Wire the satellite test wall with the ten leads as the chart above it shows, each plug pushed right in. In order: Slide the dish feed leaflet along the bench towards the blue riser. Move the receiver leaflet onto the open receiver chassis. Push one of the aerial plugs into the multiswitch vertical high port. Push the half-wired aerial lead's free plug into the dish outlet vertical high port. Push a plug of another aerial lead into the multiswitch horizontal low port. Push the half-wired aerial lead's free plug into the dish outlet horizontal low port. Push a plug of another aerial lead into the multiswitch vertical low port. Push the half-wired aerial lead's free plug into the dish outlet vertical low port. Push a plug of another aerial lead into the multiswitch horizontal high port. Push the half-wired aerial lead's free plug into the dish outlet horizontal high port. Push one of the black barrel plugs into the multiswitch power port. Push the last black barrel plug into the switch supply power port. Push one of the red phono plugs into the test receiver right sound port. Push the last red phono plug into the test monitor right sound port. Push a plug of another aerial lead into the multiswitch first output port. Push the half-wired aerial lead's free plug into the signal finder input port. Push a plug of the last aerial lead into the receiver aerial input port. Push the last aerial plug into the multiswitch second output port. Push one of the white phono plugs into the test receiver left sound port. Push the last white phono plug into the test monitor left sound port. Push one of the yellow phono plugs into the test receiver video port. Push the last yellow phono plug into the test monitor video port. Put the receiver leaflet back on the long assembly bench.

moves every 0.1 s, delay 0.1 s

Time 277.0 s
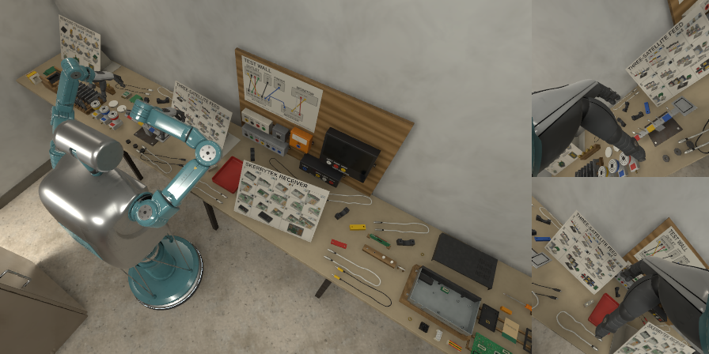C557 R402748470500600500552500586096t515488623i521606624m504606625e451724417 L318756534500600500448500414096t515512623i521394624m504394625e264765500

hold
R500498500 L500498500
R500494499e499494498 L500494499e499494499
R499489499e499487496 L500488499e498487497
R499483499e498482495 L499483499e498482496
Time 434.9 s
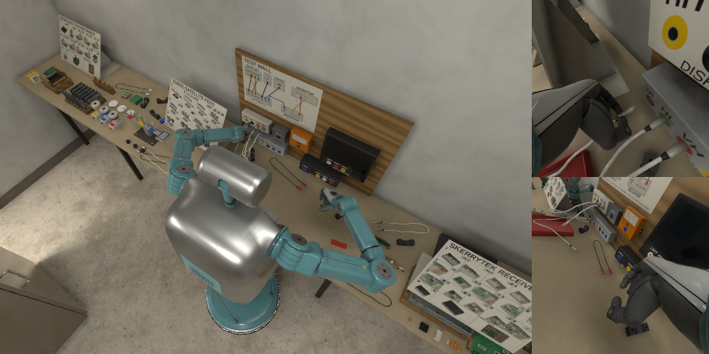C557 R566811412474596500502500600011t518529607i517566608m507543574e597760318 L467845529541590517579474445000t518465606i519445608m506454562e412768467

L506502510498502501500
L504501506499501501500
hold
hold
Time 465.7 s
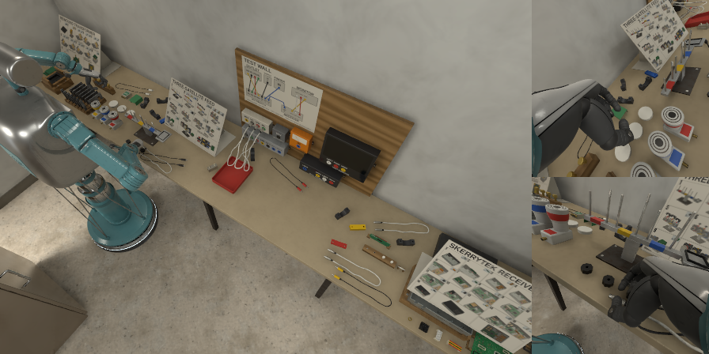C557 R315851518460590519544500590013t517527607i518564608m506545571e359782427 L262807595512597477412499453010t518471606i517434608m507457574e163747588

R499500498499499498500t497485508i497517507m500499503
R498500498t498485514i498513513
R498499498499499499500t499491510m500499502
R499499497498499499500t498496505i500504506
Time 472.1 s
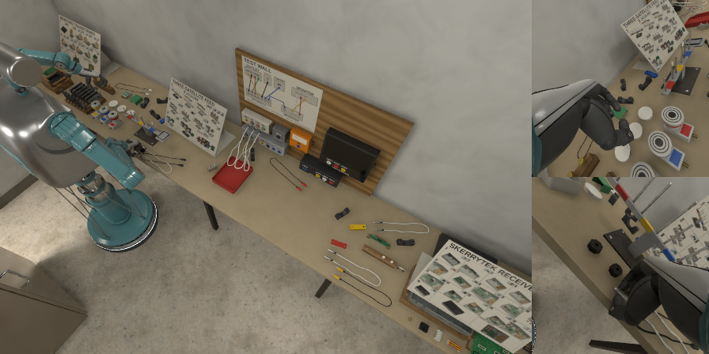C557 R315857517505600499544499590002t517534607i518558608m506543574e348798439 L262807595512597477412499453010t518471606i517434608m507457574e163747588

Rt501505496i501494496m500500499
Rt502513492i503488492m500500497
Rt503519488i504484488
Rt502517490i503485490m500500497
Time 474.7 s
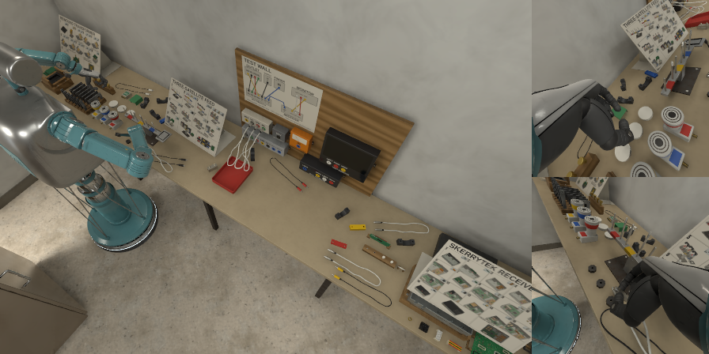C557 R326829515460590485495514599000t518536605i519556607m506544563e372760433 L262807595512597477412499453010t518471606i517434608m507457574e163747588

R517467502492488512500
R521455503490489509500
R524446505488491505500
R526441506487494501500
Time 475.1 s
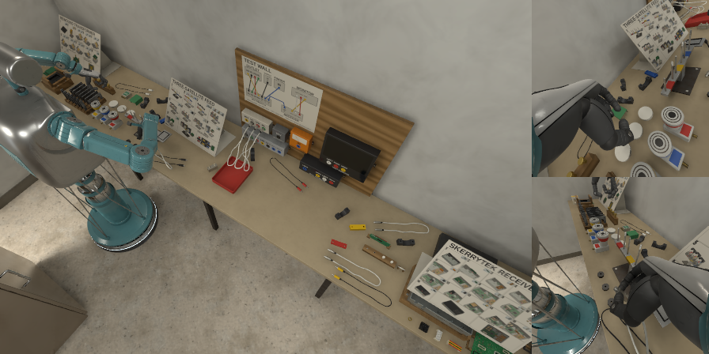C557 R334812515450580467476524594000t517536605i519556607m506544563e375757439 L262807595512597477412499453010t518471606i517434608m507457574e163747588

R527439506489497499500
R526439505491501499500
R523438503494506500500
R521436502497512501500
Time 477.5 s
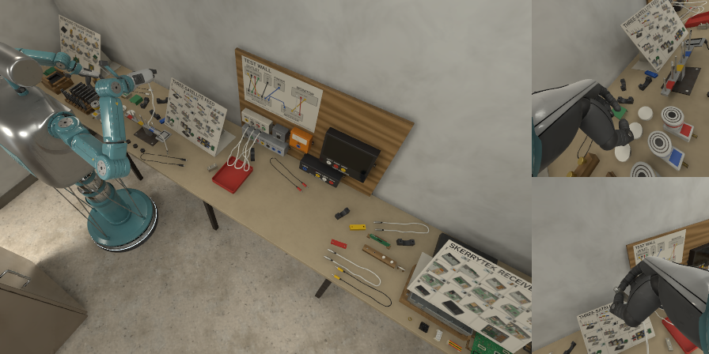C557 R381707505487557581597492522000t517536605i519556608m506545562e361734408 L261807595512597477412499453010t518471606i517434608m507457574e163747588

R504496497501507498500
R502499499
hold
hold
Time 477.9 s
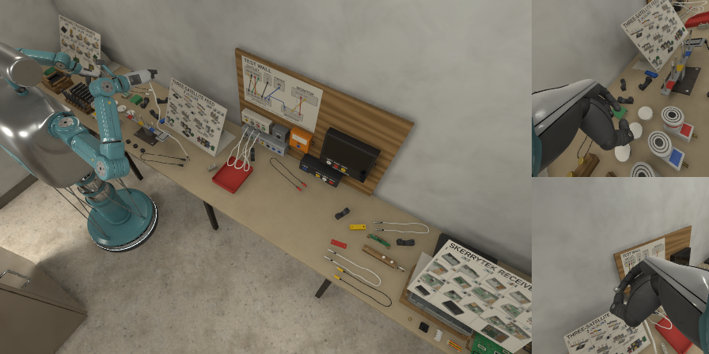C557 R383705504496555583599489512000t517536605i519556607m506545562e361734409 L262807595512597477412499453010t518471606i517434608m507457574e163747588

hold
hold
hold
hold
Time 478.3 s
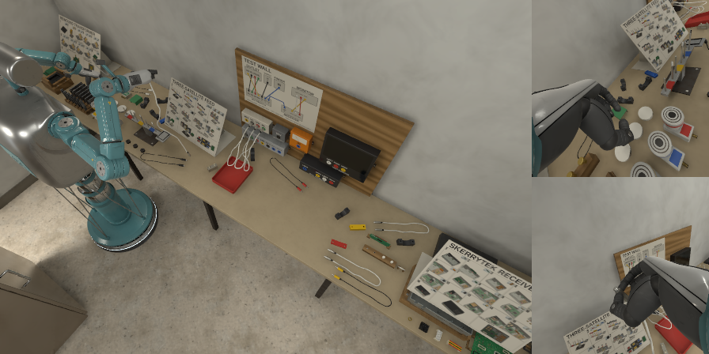C557 R383705504495556583599489513000t517536605i519556607m506545562e361734409 L262807595512597477412499453010t518471606i517434608m507457574e163747588

B500498500
B501494500
B501489500
B502483500
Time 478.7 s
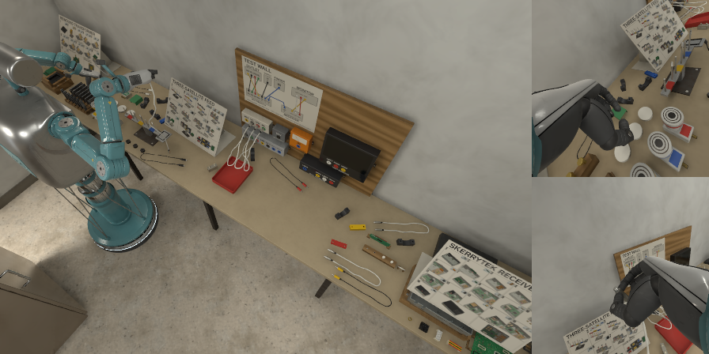C557 R383705503495556583599489513000t517536605i519556607m506545562e362734408 L262807595512597477412500453010t518471606i517434608m507457574e164747587

R501500499 B503476500
B503470500
B504465500
B504461500
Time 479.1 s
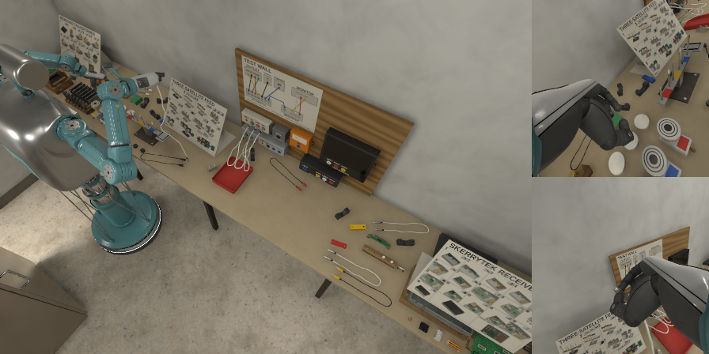C557 R394705498495556583599489513000t517536605i519556607m506545562e375734402 L273807589512597477412500453010t518471606i517434608m507457574e177747581

B505456501
B505451501
B506447500
Rt503516493 B506443500
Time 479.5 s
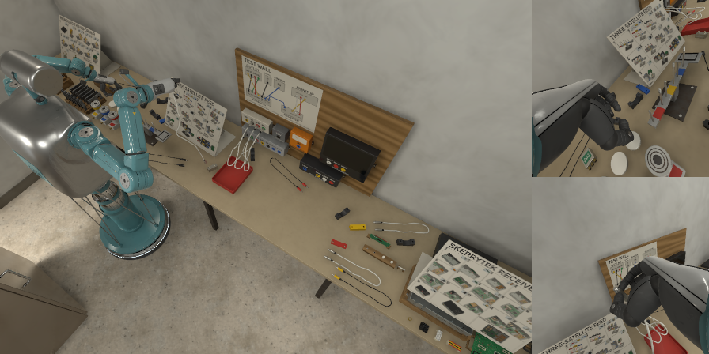C557 R413705488495556583599489513000t517536605i519556607m506545562e394734392 L291807579512597477412500453010t518471606i517434608m507457574e196747570

B507440500
B507437500
B507435501
B508433501
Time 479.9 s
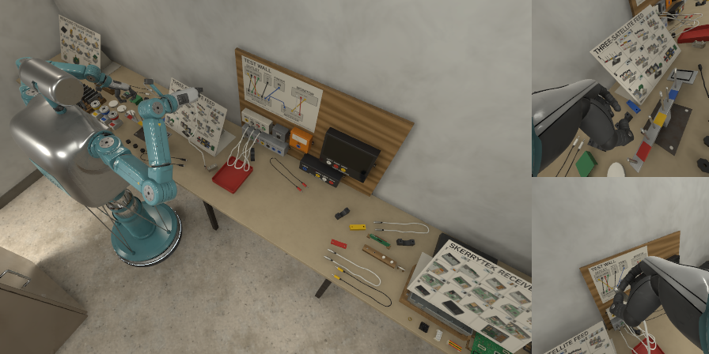C557 R434705477495556583599489513000t518536606i519556607m506545562e413734382 L313807568512597477412500453010t518471606i517434608m507457574e214747561

B508431500
B508430500
B508429501
B507429501
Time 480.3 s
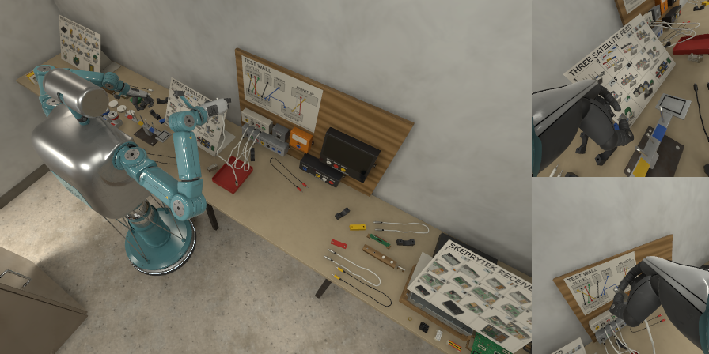C557 R462705463495556583599490513000t518536606i519556607m506545562e441734368 L340807554512597477412499453010t518471606i517434608m507457574e242747546

B507430500
R500500500501500500500 B508432500
B508433500
B507435500
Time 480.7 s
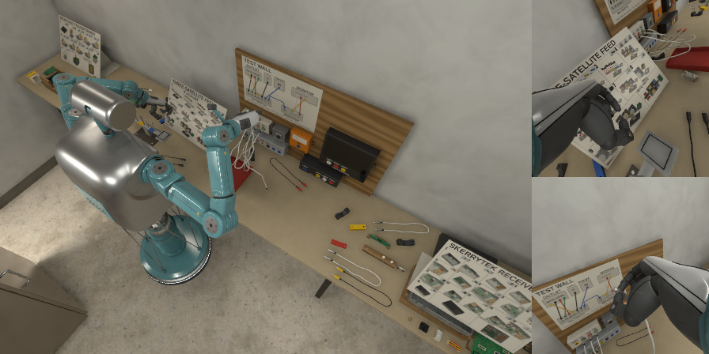C557 R490705448495555583599489513000t518536606i519556607m506545562e469734353 L368807539512597477412499453010t518471606i517434608m507457574e270747532

B507437501
B507440501
B506444500
B505448500
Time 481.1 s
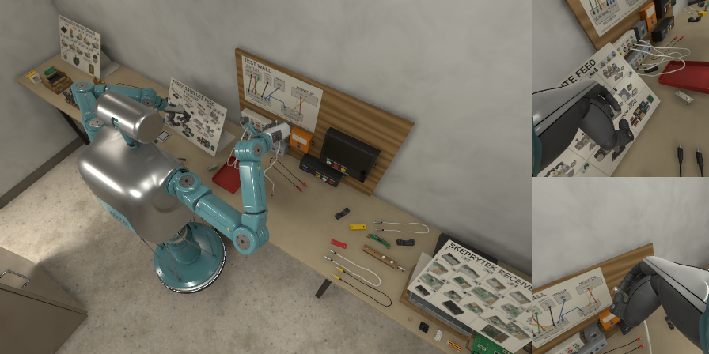C557 R516705435495555583599489513000t518536606i519556607m506545562e494734340 L394807526512597477412499452010t518471606i517434608m507457574e295747518

B505452500
B505456500
B505461500
B504466501
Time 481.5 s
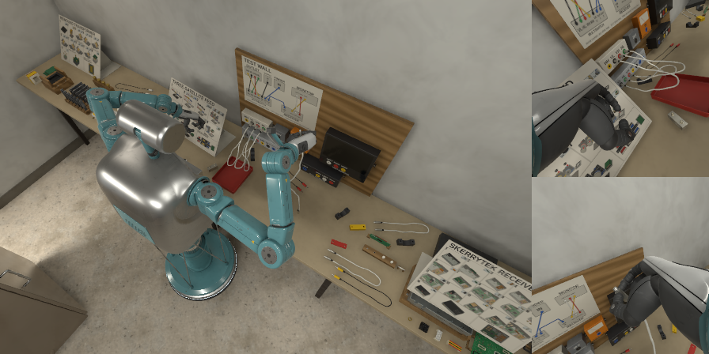C557 R537705424495555583599490513000t518536606i519556607m506545562e518734328 L415807515512597477412499452010t518471606i517434608m507457574e319747506

B503471501
R498499500 B502477500
B502483500
B501489500
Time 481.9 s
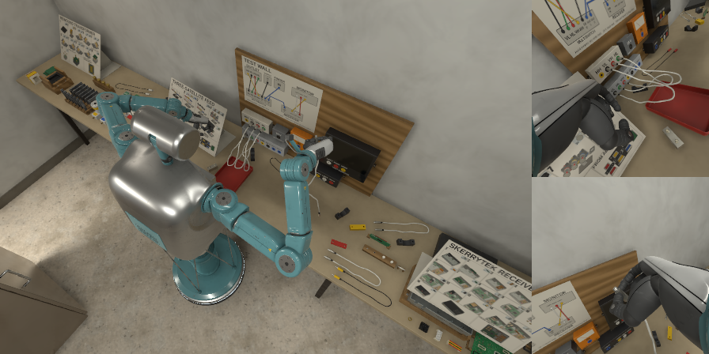C557 R547705419495555583599490513000t518536606i519556607m506545562e526734324 L425807509512597477412499452010t518471606i517434608m507457574e327747502

hold
hold
hold
hold
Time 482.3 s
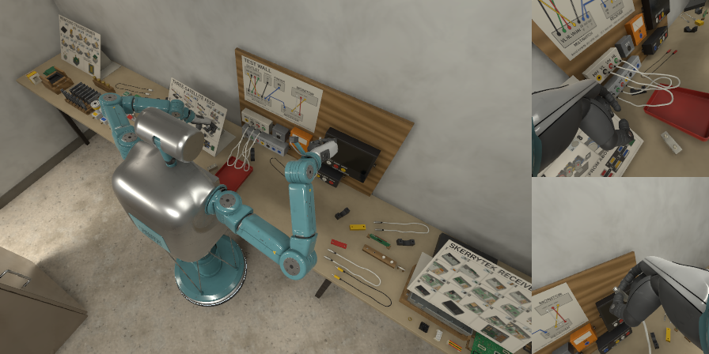C557 R549705418495555583599489513000t518536606i519556607m506545562e528734322 L428807508512597477412499452010t518471606i517434608m507457574e329747500

hold
hold
hold
hold
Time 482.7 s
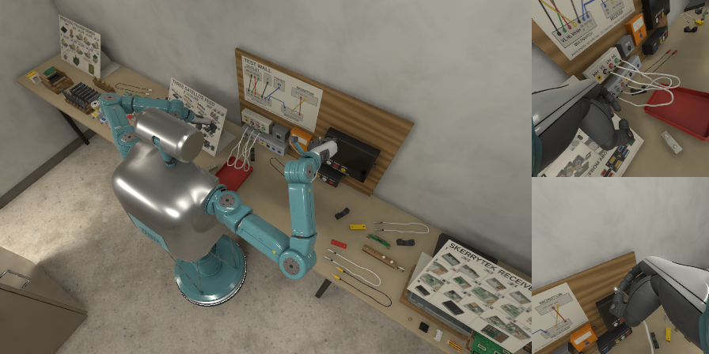C557 R549705418495555583599489513000t518536606i519556607m506545562e528734322 L428807508512597477412499452010t518471606i517434608m507457574e329747500

hold
hold
hold
hold
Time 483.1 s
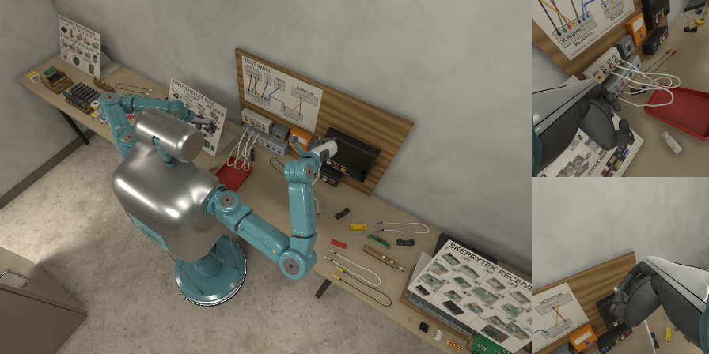C557 R549705418495555583599489513000t518536606i519556607m506545562e528734322 L428807508512597477412499452010t518471606i517434608m507457574e329747500

hold
hold
R500509498498500501500
R501520497496501503500t504516493i504482485
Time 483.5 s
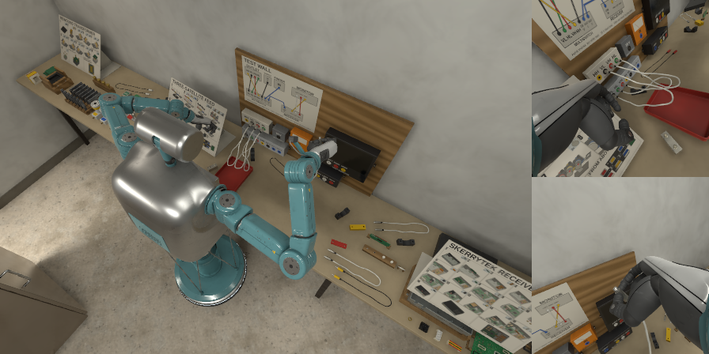C557 R549706418495555583599490513000t518536606i519556607m506545562e527734321 L428807508512597477412499452010t518471606i517434608m507457574e329747500

R501534494493502506500
R500546494490501508500
R497553498487501510500
R493555504484500512500
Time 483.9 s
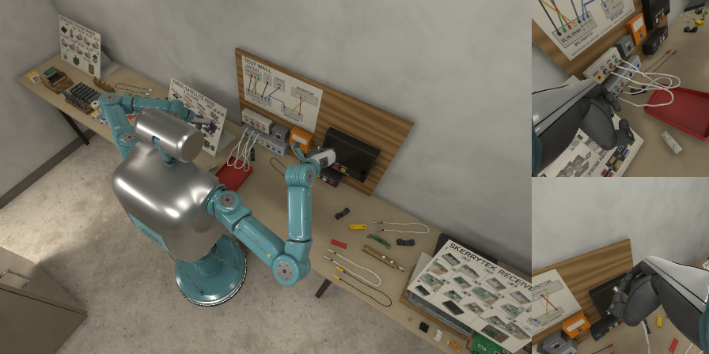C557 R549722416490564576599500512000t519535606i519555607m506545562e521733315 L427807508512597477412500452010t518471606i517434608m507457574e329747500

R488554512483499512500
R484552519482497512500
R479548524483495510500
R475545528484493507500
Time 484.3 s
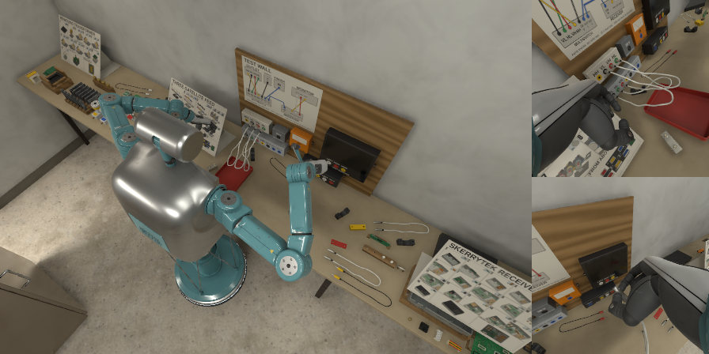C557 R543746421476578558597521512000t520535606i519555607m506545562e530733324 L427807508512597477412499452010t518471606i517434608m507457574e329747500

R472542531485491504500
R471540532486490502500
R470540532488491501500e523521555
R471542531490493499500
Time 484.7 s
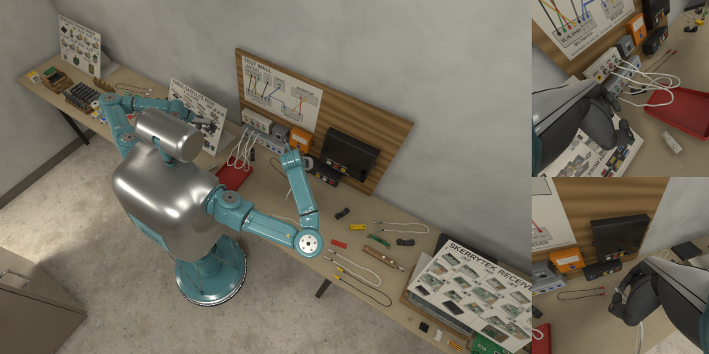C557 R530765433465587536593530519000t520535606i519555607m506545562e542742347 L428807508512597477412499452010t518471606i517434608m507457574e329747500

R472544527496498495500
R474548524501502493500
R476549522505505491500
R476551520507506489500t501517491
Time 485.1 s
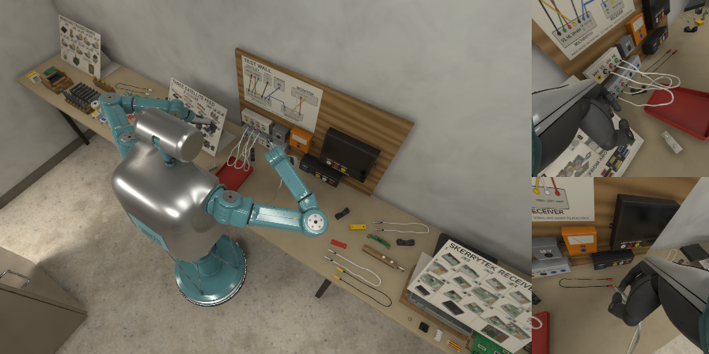C557 R520782443469590530595525520000t520535607i519555607m506545562e545750361 L427807508512597477412499452010t518471606i517434608m507457574e329747500

R476551520509507488500e491540535
R476551520509507488500e486542536
R477551519506507489500e480543536
R480552517503507490500e475541535
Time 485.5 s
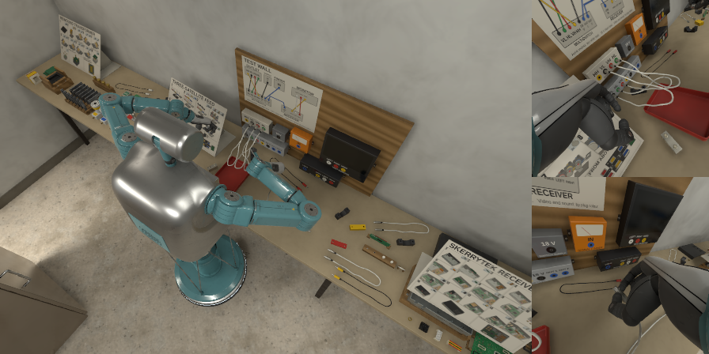C557 R509807454490589543599506512000t520535606i519555607m506545562e538772380 L427807508512597477412499452010t518471606i517434608m507457574e329747500

R485554514495508492500e473535534
R489556511487510496500e472530533
R493557508480511500500e472524531
R496556505477511503500e472520528
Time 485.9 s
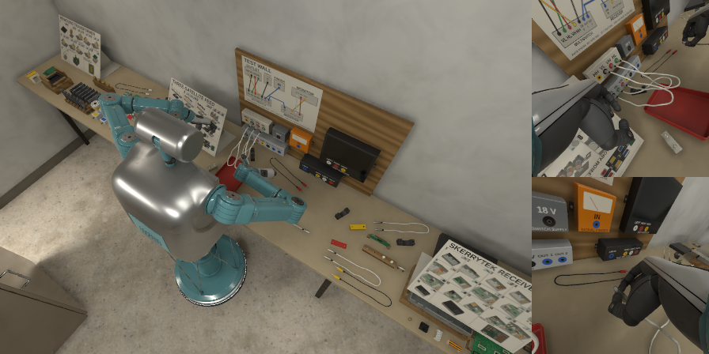C557 R504827459503593537600497500000t520535606i519555607m506545562e529782391 L427807508512597477412499452010t518471606i517434608m507457574e329747500

R498549503480510504500e475516522
R498541502485507504500e480512516
R499530501492504502500
R500521500497501501500
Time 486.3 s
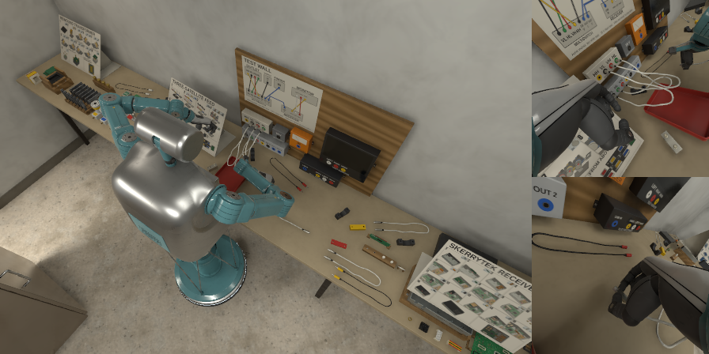C557 R502849459501600508599500487000t520535606i519555607m506545562e519790401 L427807508512597477412499452010t518471606i517434608m507457574e329747500

R500513500
R500507500
R500504500
hold
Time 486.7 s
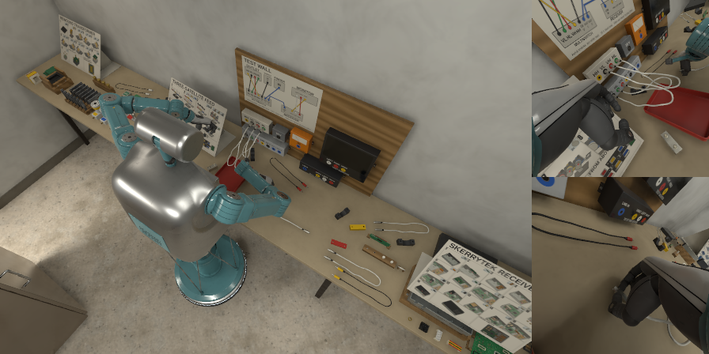C557 R502856459500600505599500486000t520535606i519555607m506545562e516792402 L428807508512597477412500452010t518471606i517434608m507457574e329747500

hold
hold
hold
hold
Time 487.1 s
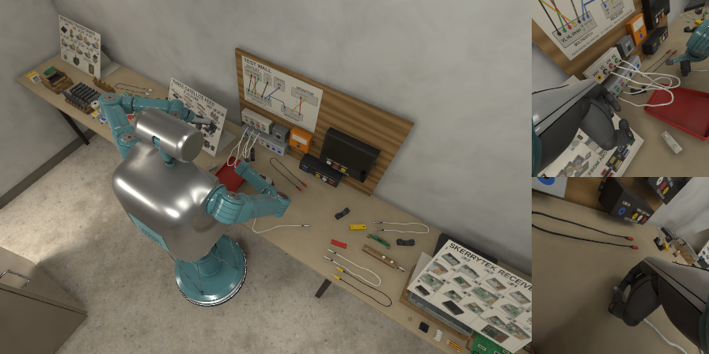C557 R502856459501600505599500486000t520535606i519555607m506545562e516792402 L427807508512597477412499452010t518471606i517434608m507457574e329747500

hold
R499500500
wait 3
Rt500509496i502490494 L502495503499494500500
Rt501500500i500499500 L505490507499487500500
Rt500499500i500501500 L507484511498478500500
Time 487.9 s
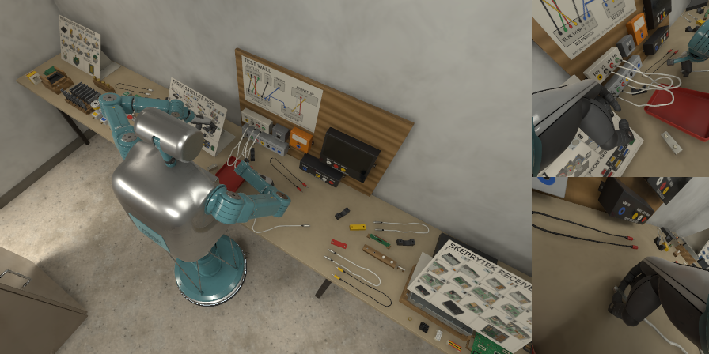C557 R502856459501600505599500486000t520535607i519555607m506545562e516792402 L428806509513596477414499449010t518471606i517434608m507457574e329747500

R500499500t500499500i500502500 L507481515497470500500
R500495500t500498500i500502499 L504481518497465499500
R501490500t500497500i500502500 L499485518496463499500
R501483500500499500500t499493501i499508500m500499504 L492492517496462498500
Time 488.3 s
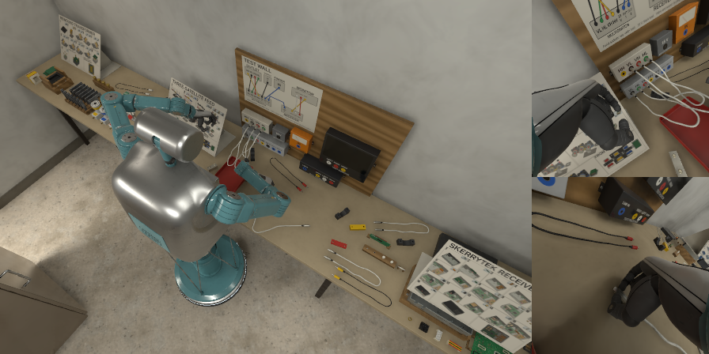C557 R502855459500600505599500486004t520532607i519558607m506545562e516791402 L430798516524595481447496415010t518471606i517434608m507457574e333747503

R501477500500496500500t498497500i499507501m500498507 L486498516497462498500e504499503
R503474498501488500500t498499499m500499508 L478505515498462497500
R505473496503479500500m500499507e526480486 L472511514498462497500
R507472494504471500500m500500505e532473477 L464518514498462497500
